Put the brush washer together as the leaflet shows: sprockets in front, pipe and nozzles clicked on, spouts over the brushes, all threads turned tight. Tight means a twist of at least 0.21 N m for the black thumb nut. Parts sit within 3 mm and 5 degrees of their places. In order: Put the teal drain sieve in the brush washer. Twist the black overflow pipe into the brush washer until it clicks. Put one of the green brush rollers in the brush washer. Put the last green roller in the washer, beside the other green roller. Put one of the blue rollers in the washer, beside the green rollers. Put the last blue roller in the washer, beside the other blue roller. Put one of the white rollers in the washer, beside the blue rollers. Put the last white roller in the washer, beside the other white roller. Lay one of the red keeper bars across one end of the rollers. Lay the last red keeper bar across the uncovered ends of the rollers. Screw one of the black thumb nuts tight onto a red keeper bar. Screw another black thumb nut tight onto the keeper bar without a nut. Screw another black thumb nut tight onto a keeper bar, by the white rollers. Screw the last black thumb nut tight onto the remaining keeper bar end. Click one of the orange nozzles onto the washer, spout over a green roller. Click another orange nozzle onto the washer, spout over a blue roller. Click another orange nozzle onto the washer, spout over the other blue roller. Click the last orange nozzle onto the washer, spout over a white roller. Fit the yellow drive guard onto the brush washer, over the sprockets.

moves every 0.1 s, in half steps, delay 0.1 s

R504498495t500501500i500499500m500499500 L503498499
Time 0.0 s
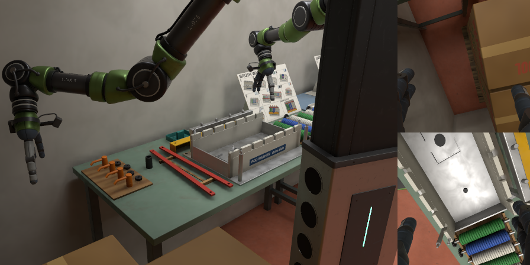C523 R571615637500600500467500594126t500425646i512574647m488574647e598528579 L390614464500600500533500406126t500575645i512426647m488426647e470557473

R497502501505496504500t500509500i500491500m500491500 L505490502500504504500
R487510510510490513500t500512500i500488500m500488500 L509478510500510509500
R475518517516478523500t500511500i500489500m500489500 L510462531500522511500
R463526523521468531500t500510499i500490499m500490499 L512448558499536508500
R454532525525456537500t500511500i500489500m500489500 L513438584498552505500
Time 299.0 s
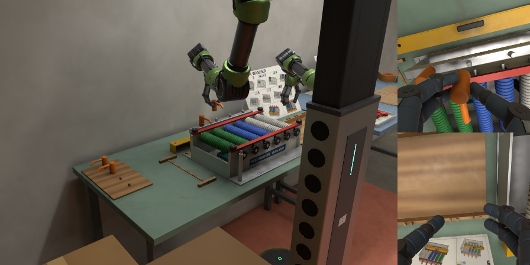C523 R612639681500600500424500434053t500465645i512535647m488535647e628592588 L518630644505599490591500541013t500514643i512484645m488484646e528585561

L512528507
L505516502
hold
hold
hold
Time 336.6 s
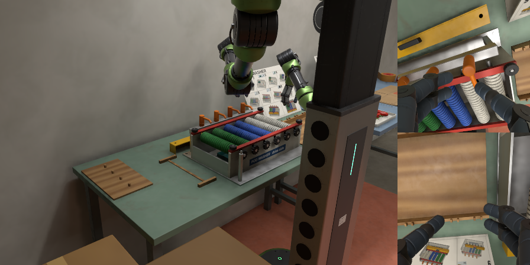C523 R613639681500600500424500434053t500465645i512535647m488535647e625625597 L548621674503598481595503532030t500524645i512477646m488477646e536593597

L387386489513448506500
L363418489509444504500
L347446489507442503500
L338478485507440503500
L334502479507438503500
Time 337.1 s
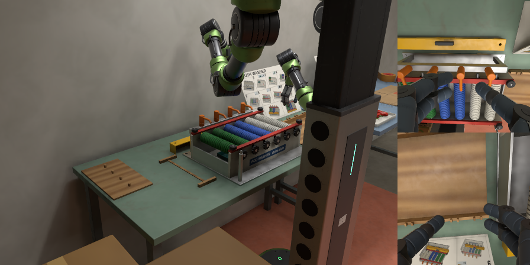C523 R613639681500600500424500434053t500465645i512535647m488535647e625625598 L522605673506599490576502565030t500524645i512477646m488477646e523593594

L336526471506436501500
L342542463506436501500
L348558453505436498500
L357568443505434498500
L366578432505434498500
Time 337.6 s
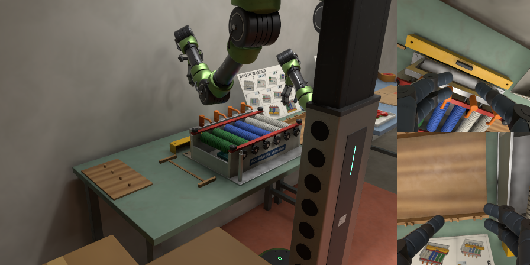C523 R613639681500600500424500434053t500465645i512535647m488535647e625625597 L490614666510600497540499592030t500524645i512477646m488477646e512600583

L375586421505434498500
L388592411504434495500
L398596405503434493500
L408600396503436493500
L417600391501438492500
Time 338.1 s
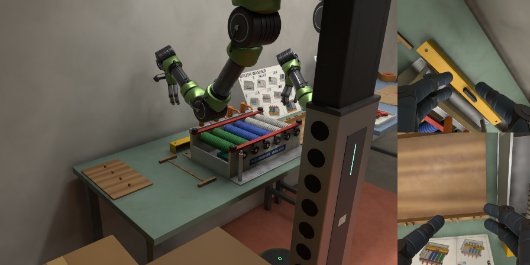C523 R613639680500600500424500434053t500465645i512535647m488535647e625625597 L467632649513599505495496600030t500524645i512477646m488477646e510611565

L426602384501440492500
L434602381502442490500
L443598381501444492500
L449592383500450491500
L457582394500456491500
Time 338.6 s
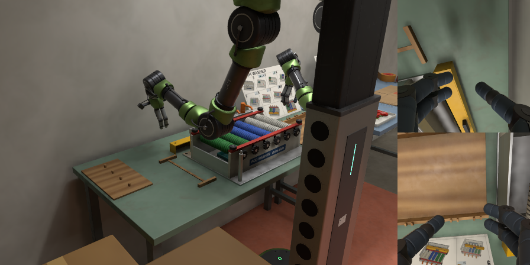C523 R612639680500600500424500434053t500465645i512535647m488535647e625625598 L454652626517598512456496590030t500524645i512477646m488477646e516619548

L462574402500464491500
L467564416499470493500
L471552428498476495500
L473538442499480497500
L478526455499484497500
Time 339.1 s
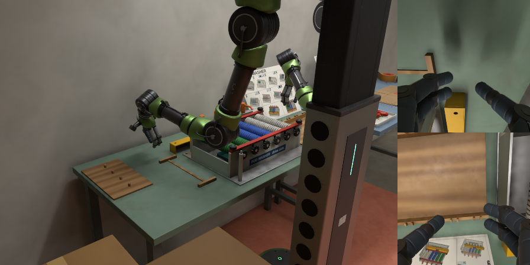C523 R612639680500600500424500434053t500465645i512535647m488535647e624625598 L447665609519597516438499578030t500524645i512477646m488477646e519622540

L484514471
hold
hold
hold
hold
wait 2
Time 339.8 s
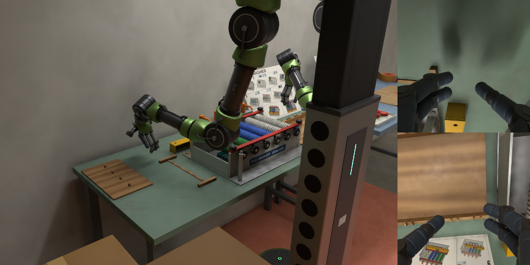C523 R612639680500600500424500434053t500465645i512535647m488535647e624625598 L445667606519597516434500576030t500524645i512477646m488477646e519622539

L502500501
hold
hold
L502498501
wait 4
R501494498e498494504 L501492498e499494502
R501482498e498484504 L501482498e499482502
R503468499e498468504 L501468498e499468502
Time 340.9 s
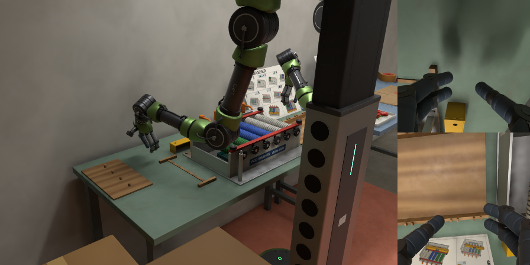C523 R612638680500600500424500434053t500465645i512535647m488535647e624625598 L445666606519597516434500576030t500524645i512477646m488477646e519621539

R503454499e498456504 L501454498e499456502
R503440499e498448505 L503440499e497448501
R501434498e497444507 L503434499e497444501
R501434498e497444507 L503432499e497442501
R501438498e498444505 L501438498e497444501
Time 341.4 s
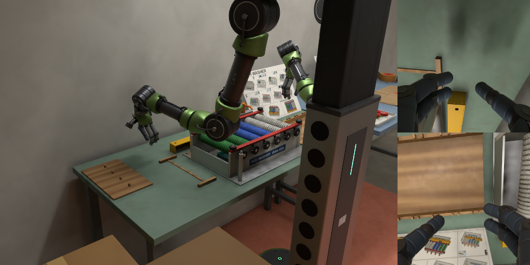C523 R612627680500600501424500434053t500465645i512535647m488535647e624615598 L445655606519597516434500576030t500524645i512477646m488477646e519611539

R501444498e498444504 L501442498e497444501
R501446498e499444502 L501444498e497444501
R501444498e499444502 L501442498e497444501
R503446499e499444502 L501444498e497444501
R503444499e499444502 L501444498e497444501
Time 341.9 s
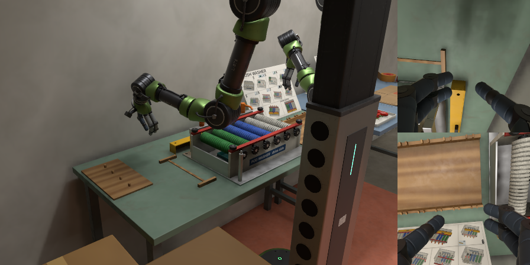C523 R612616680500600500424500434053t500465645i512535647m488535647e624604599 L445644606519597516434500576030t500524645i512477646m488477646e519600539

R503444499e499444502 L501444498e497444501
R501444498e499444502 L503444499e497444501
R501444498e499444502 L503444499e499444502
R501444498e499444502 L503444499e499444502
R501444498e499444502 L501444498e497444501
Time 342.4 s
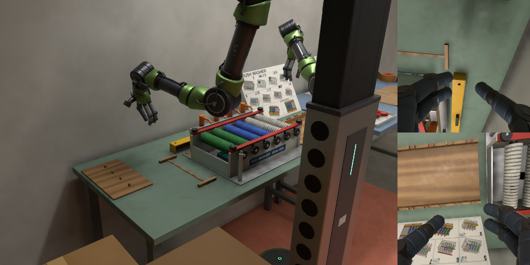C523 R612605681500600500424500434053t500465645i512535647m488535647e624593599 L445633606519597516434500576030t500524645i512477646m488477646e519589539

R503444497e499444502 L501444498e497444501
R503446497e499444502 L501444498e497444501
R503450499e500444500 L501448498e497444501
R501460498e502446496 L503458499e500446500
R501472498e502460496 L503472499e500460500
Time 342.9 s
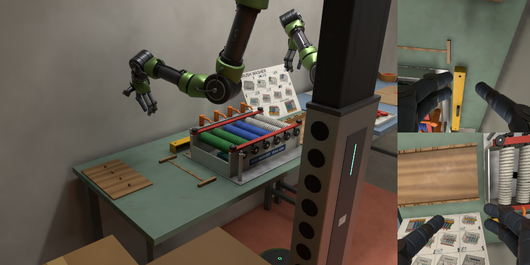C523 R612594681500600500424500435053t500465645i512535647m488535647e624582598 L445622606519597516434500576030t500524645i512477646m488477646e519578539

hold
R501494498500500500500
hold
hold
B500498500
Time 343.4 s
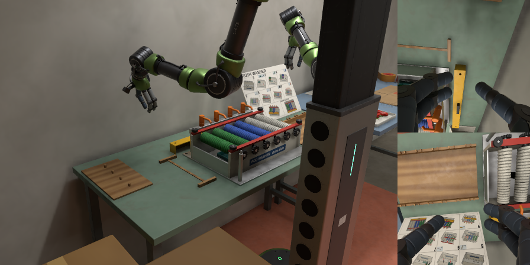C523 R612593680500600500424500434053t500465645i512535647m488535647e624579598 L445621606519597516434500576030t500524645i512477646m488477646e520575539

L501498498 B500491500
B500481500
B500470500
B500461500
B500453499
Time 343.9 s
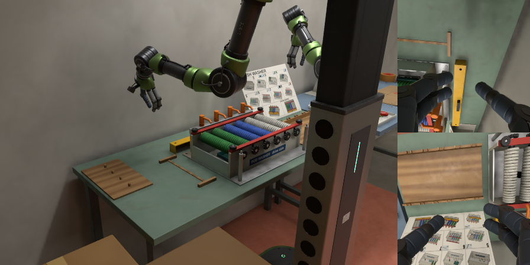C523 R620592687500600500424501435053t500465645i512535647m488535647e633579605 L453621613519597517434500576030t500524645i512477646m488477646e528575546

B500446499
B500440499
B500436500
B501434500
B501433500
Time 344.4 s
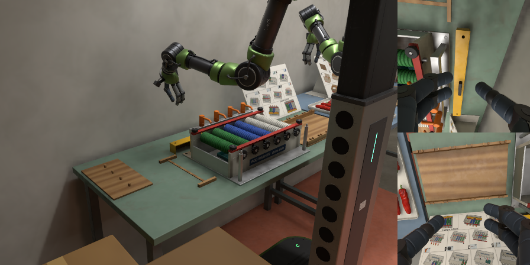C523 R645593708500600500424500435053t500465645i512535647m488535647e657579626 L478621634519597516435500576030t500524645i512477646m488477646e552575567

B500434499
B500437499
B500441499
B500447500
B500454500
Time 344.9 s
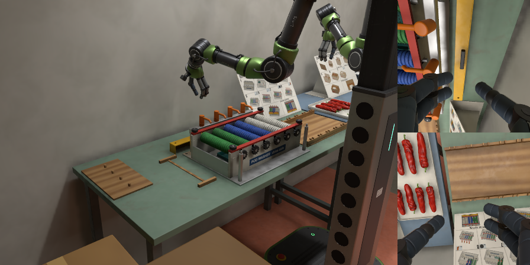C523 R671593730500600500424500435053t500465645i512535647m488535647e682579647 L503620656519597516435500576030t500524645i512477646m488477646e577575588

B500463500
R496496494 B500472499
B500482499
B500491500
hold
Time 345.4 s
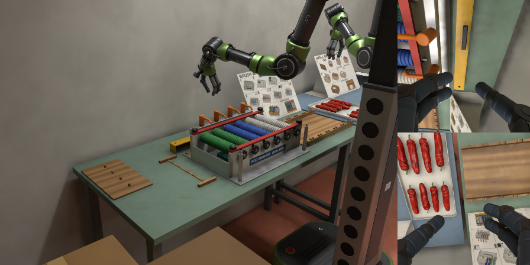C523 R681593739500600500424500435053t500465645i512535647m488535647e692579655 L513621665519597516435500576030t500524645i512477646m488477646e587575597

hold
hold
hold
hold
hold
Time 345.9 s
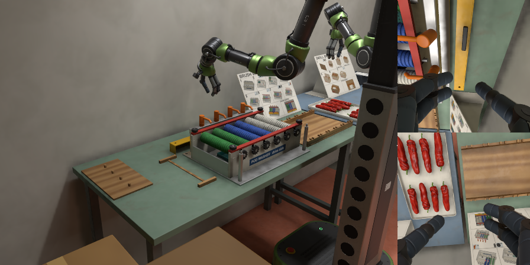C523 R680593738500600500424500435053t500465645i512535647m488535647e692579655 L512621665519597516435500576030t500524645i512477646m488477646e587575597

hold
hold
hold
L498518495
L497540492497500497500
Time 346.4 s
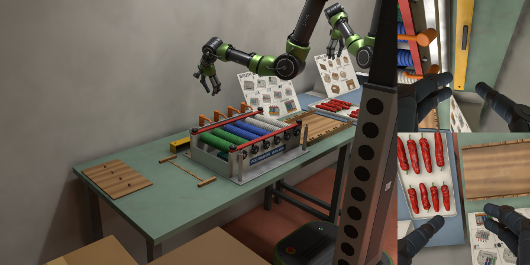C523 R680593738500600500424500435053t500465645i512535647m488535647e692579655 L513621665519597516435500576030t500524645i512477646m488477646e587575597

L493570490494500493500
L491590490493500490500
L490600489491498490500
L491602490490498489500
L493592490491498490500
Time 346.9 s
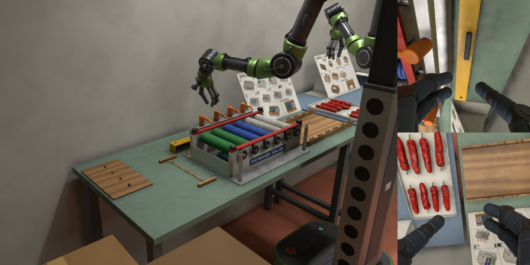C523 R680593738500600500424500435053t500465645i512535647m488535647e692579655 L511638663525596512435508575030t500524645i512477646m488477646e582574599

L497580492492500492500
L498564495496500494500
L500550496
L499530497
hold
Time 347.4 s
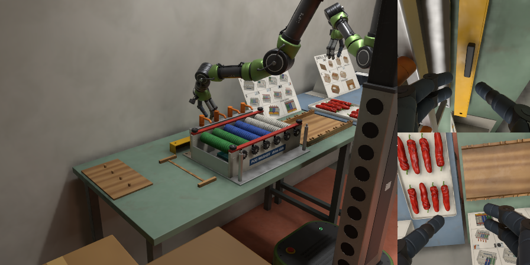C523 R680593738500600500424500435053t500465645i512535647m488535647e692579655 L510651662530595508435514575030t500524645i512477646m488477646e577572602

L501504498
hold
hold
L503514499
L503530497
L505546498497498501500
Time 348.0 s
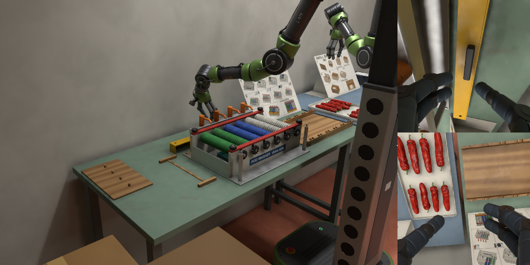C523 R680593738500600500424500435053t500465645i512535647m488535647e692579655 L510653662530595508435514575030t500524645i512477646m488477646e576571602

L503552499
L503552499
L503546499
L503534499
L503526499
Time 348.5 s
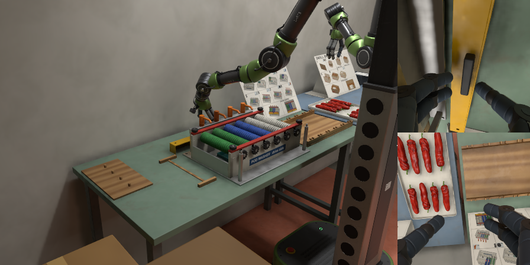C523 R680593738500600500424500435053t500465645i512535647m488535647e692579655 L510663662530595508435514574030t500524645i512477646m488477646e572569605

hold
L501506498
hold
Lt500496500i500503500m500503500
Lt500495500i500504500m500504500
